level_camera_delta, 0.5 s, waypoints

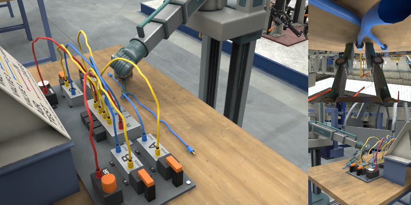R -145 612 1120, -10 64 76, -99 0 -13, 20. Camera 633, -2 55 83, 100 3 0

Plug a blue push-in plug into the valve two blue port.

R500501500500500500480
